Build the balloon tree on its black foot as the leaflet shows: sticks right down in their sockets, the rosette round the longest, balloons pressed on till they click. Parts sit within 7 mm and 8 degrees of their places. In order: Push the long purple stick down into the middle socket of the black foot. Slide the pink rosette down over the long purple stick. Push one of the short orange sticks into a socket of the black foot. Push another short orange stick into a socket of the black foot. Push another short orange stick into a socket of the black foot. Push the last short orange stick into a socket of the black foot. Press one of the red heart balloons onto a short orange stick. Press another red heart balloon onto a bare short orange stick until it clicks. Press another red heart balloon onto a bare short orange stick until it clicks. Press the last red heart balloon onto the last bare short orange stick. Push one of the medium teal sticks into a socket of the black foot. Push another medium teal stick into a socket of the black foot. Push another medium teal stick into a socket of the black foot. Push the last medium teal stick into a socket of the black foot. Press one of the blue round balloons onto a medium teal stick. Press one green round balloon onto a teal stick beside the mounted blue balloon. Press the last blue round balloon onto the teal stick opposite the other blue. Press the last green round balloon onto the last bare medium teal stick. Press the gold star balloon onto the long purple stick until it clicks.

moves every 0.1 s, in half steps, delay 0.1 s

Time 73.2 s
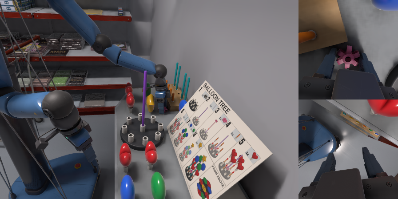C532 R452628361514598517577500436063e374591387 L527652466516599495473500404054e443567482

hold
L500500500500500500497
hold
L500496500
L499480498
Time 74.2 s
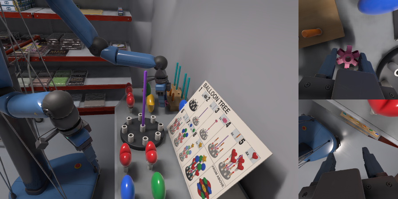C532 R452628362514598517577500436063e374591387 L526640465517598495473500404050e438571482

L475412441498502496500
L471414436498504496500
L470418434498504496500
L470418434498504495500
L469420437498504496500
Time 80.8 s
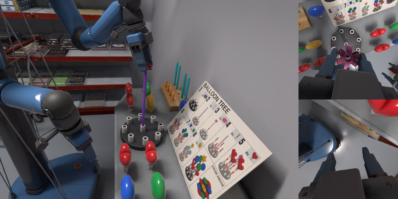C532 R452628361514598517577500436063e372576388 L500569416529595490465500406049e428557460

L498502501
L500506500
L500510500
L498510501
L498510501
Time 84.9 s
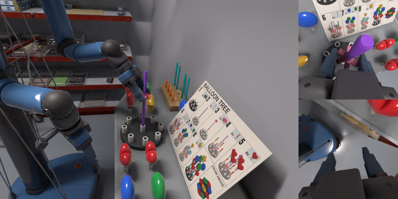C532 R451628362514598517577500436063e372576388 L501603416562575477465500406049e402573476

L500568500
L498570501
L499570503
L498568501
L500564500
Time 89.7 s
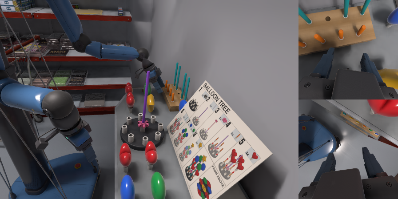C532 R452628361514598517577500436063e372576388 L524632490554584488478500402062e414570493

R501500513500498500500 L494498516500498500500 B501496496
R502500519 L492498526 B502494494
R504500524500496500500 L488500532500496500500 B502492492
R505500531 L487500539 B502490490
R504500538500496500500 L484500547500496500500 B502488488
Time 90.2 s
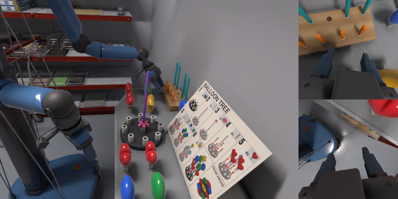C532 R452628362514598516576500436063e371576386 L524631491554584488478500402062e414571492

R506500541502494499500 L481498555500494500500 B503487487
R507500545502494499500 L479500560500494500500 B503486486
R506500548500494500500 L480500562500494500500 B504486485
R507500549500494500500 L480500562501494502500 B503485484
R507498549500494500500 L480500562501494502500 B503485484
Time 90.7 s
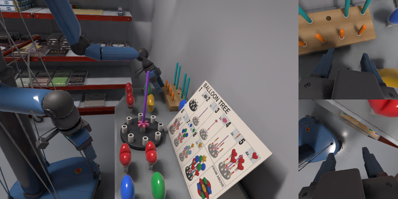C532 R452628362514598516577500436063e367576377 L524632491554584488478500402062e414572485

R506498548502494499500 L480498562500494500500 B503485485
R505498546502494499500 L479498560502494499500 B504486486
R506500543500494500500 L481500555502494499500 B503487487
R507500539500494500500 L483502549500494500500 B503489488
R505498535 L486500546 B502490489
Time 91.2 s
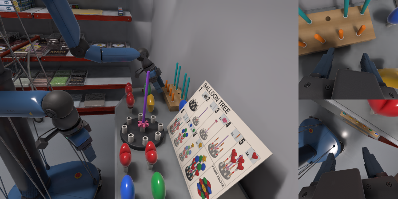C532 R452628361514598516577499436063e365576366 L524631490553584488478500402062e416573477

R504498529500496500500 L489500538500496500500 B502492491
R504500523 L493498527 B501493493
R502500514 L495498518500498500500 B501495495
L496498511
R499498503
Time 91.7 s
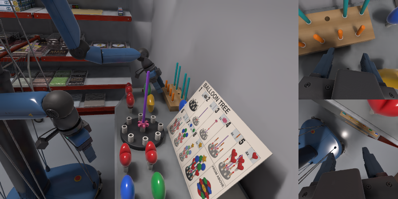C532 R452628361514598516576499435063e364576361 L524631490553584488478500402062e417573473

hold
R499500503
hold
hold
L501498502500500500467
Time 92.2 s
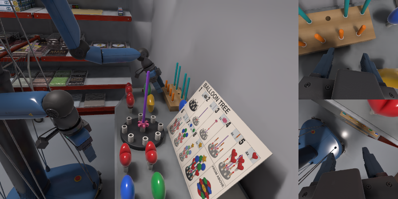C532 R452628362514598516576499435063e364576361 L524632490553584488478500402062e417573473

L501494517
L503492536501498502500
L506488561500498504500
L509486582500498504500
L512486589502498504500
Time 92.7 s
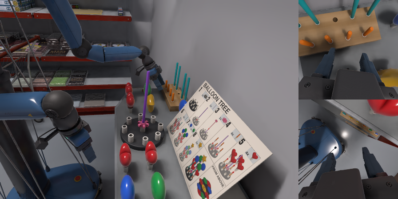C532 R451628361514598516576500435063e364576361 L525630495553584489479500402058e420572476

L517494585502496504500
L522506571502496504500
L524518557502498504500
L527530536
L526536519
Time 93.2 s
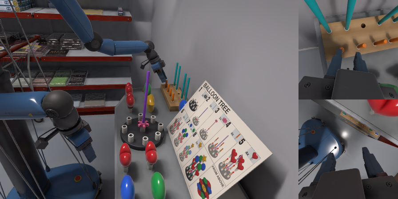C532 R451628361514598516576499435063e364576361 L531630518550586490481500402029e433564487

L522536505
L517530499
L510516498
hold
hold
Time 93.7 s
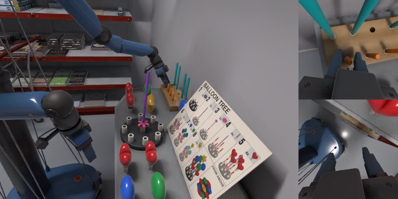C532 R452628361514598516576500435063e364576361 L537639520549586491481500402029e442558491

hold
L498500501501500502470
hold
hold
hold
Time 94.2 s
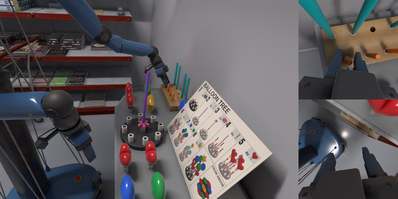C532 R451628361514598516576499435063e364576361 L536639521549587491481500402029e442558491

hold
hold
L501496502
L501482502
L501464502
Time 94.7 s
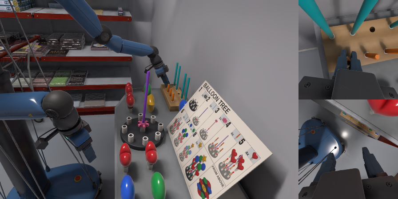C532 R451628361514598516576500435063e364576361 L536639520549587491481500402010e442558491

L500454500499500498500
L498448496
L488450479502504499500
L478456457501510502500
L474466433499514503500
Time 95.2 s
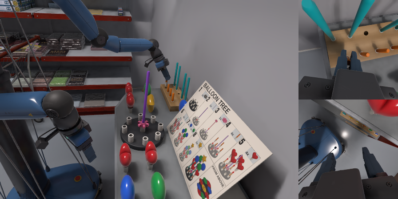C532 R452628361514598516576499435063e364576361 L535627519549587490480500402011e437562488

L473476411498518501500
L478486398500520500500
L485490395500520500500
L490490395498522501500
L494492395498522501500
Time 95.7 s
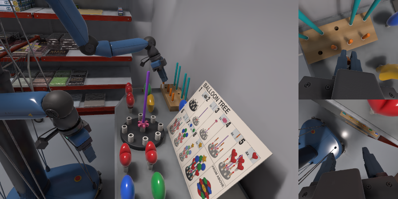C532 R451628361514598516576500435063e364576361 L529620495546587483465501406011e426569478

L494492395500520500500
L494492395499520498500
L494492395497520499500
L494492395498520501500
L495492397500520500500
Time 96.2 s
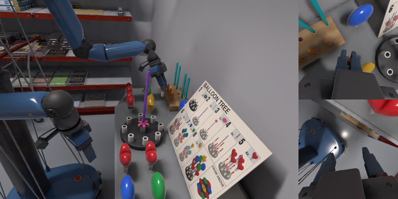C532 R452628361514598516576499435063e364576361 L526618466542587474447500415011e422571470

L495492397500520500500
L494492395498522501500
L494494395497522499500
L493498398497520499500
L495502401500518500500
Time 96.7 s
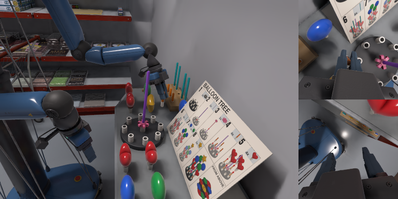C532 R452628361514598516576499435063e364576361 L524616438536587466432500427011e423571463

L496512418500516500500
L497526440498512501500
L498536466497506499500
L499538487499502498500
L497524499
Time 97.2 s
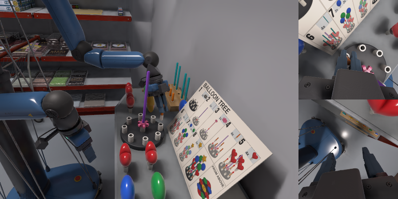C532 R452628361514598516576500435063e364576361 L522621418532587461423499436011e425570458

L498506501
hold
hold
L502502499
L502506499
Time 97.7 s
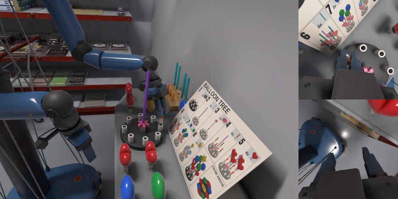C532 R451628361514598516576499435063e364576361 L522625418532587461423500436011e425570458

L502508499
L502510499
L500510500
L498510501
L500510500
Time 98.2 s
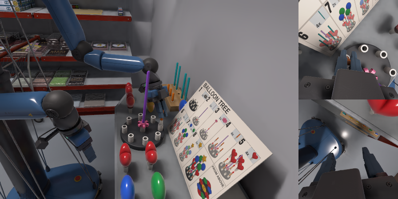C532 R452628361514598516576500435063e364576361 L522627418532587461423500436011e426570458

L500510500
L502510499
L502510499
L502510499
L499510498
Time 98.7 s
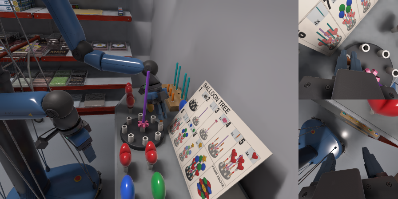C532 R451628361514598516576499435063e364576361 L522630418531587462423500436011e426570458

L499510498
L501510497
L502510499
L502510499
L499510498
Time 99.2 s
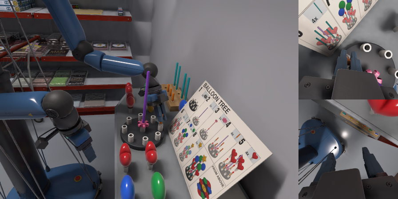C532 R451628361514598516576499435063e364576361 L522633418532587462423500436011e426570458

L499510498
L499508498
hold
hold
hold
L501500497500500500519
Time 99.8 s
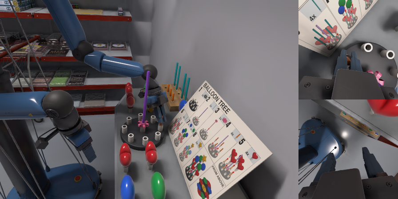C532 R452628361514598516576499435063e364576361 L522635418532587462423500436011e426570458

hold
hold
L500500500
hold
hold
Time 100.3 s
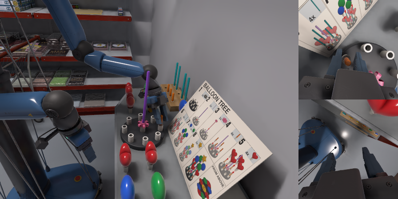C532 R452628361514598516576500435063e364576361 L522635418532587462423500436030e427570458

L500492500
L500478500
L498468501
L497464503
L497462508
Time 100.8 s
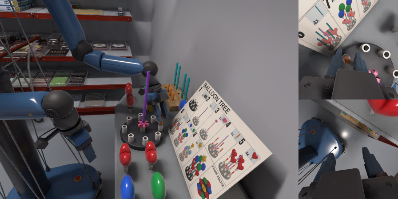C532 R452628361514598516576500435063e364576361 L522630418532587462423500436030e426570458

L497464512500496500500
L498470519501494502500
L498478525501492502500
L501484530501490502500
L503490540501488502500
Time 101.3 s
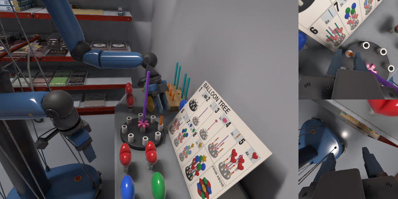C532 R451628361514598516576500435063e364576361 L521622423533587464426500432030e424571459

L509494553501484502500
L514498570503478501500
L521502585503474501500
L524506597502470504500
L526508605502468504500
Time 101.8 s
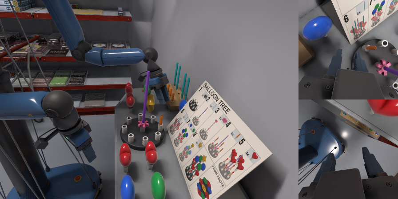C532 R451628361514598516576500435063e364576361 L526621441538588472441500419030e423571463

L527508607503468503500
L525510603503470503500
L524510597502470504500
L522512582502472504500
L519512566503478501500
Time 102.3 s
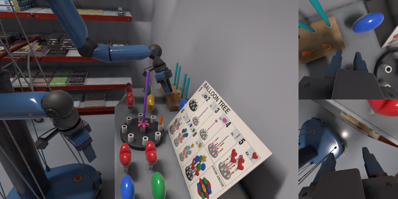C532 R452628361514598516576500435063e364576361 L533624466541590484464499407030e429569469

L515516548501484502500
L516516535501488502500
L513520525501490502500
L516526515502492499500
L517532508
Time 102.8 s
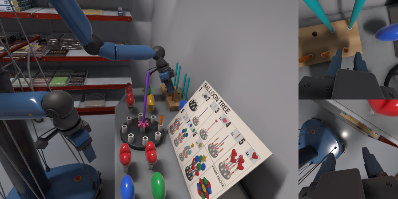C532 R451628361514598516576499435063e364576361 L538628479541591491479499402030e435566472

L516534501500498500500
L515534500
L516532497
L510522498
L504508498
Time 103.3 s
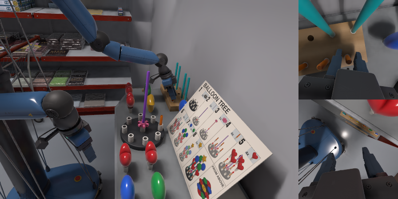C532 R452628361514598516576499435063e364576361 L543638480541591492481500402030e442561473

L500500500
hold
hold
hold
L500500500500500500470
hold
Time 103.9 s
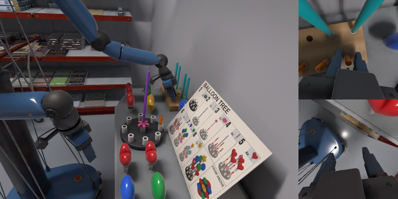C532 R451628361514598516576499435063e364576361 L543639480542591492481500402030e443561473

hold
hold
hold
hold
L500496500
L500480500
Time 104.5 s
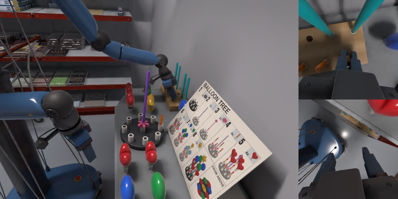C532 R451628361514598516576500435063e364576361 L543639480542591492481500402011e443561473

L500464500
L499452498
L494446492
L478446475
L460450455
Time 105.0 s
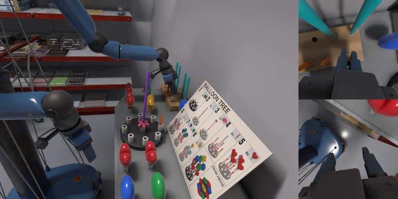C532 R452628361514598516576500435063e364576361 L543629479542591492481500402010e440563472

L444460435
L434468422501498502500
L431476417
L430480418
L428484419
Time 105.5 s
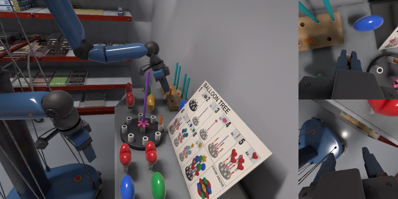C532 R451628361514598516576500435063e364576361 L527618462541591493482501402010e423571466

L428486419
L426490419
L425492422
L426492419
L430494418499500503500
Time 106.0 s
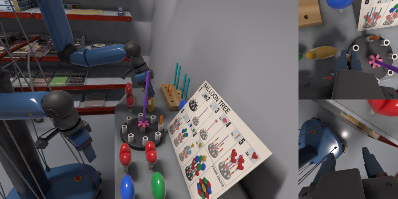C532 R452628361514598516576500435063e364576361 L506615441541591493482501402010e405575463

L437496414
L449498407
L473502402
L501504401
L531508404
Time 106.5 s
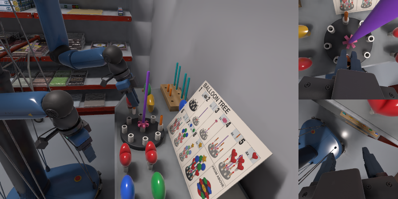C532 R451628361514598516576499435063e364576361 L491614417541591493483501402010e400576462

L555512413499502498500
L562524434
L558534458
L537542481
L517542494
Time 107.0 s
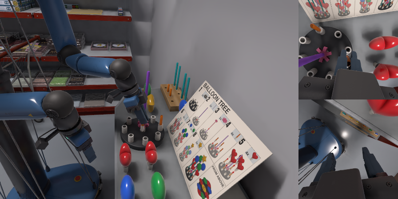C532 R452628361514598516576500435063e364576361 L503619396541591493482501402010e415572449

L505526502
hold
hold
L500500500
hold
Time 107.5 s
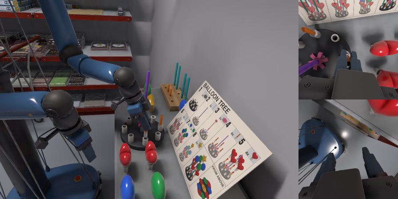C532 R451628361514598516576499435063e364576361 L505625395541591493482500402010e417571448

L500504500
L500506500
L500508500
L500510500
L500510500
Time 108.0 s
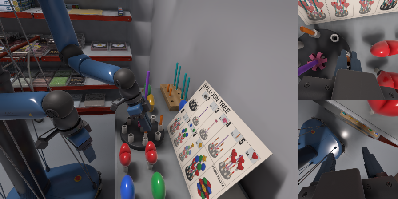C532 R452628361514598516576500435063e364576361 L505626395541591493482500402010e417571448

L500510500
L500510500
L500510500
L500508500
L500508500
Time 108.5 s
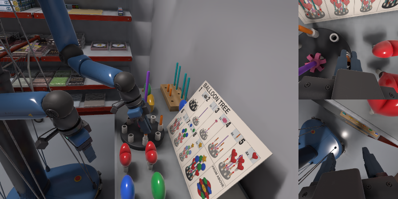C532 R452628361514598516576500435063e364576361 L505629395541591493482500402010e417571447

L500510500
L500510500
L500510500
L500508500
L500508500
